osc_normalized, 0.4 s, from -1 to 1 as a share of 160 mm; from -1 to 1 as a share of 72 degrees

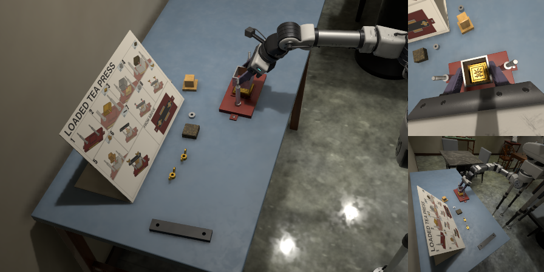R 803 -177 94, 58 12 -80, 20 -98 0, 57. Base. Camera 315 787 1127, 35 -51 -78, -86 -51 -6

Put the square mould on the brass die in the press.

[-0.002, 0.000, -0.043, 0.000, 0.000, 0.000, 0.13, 0.000, 0.000, 0.000]
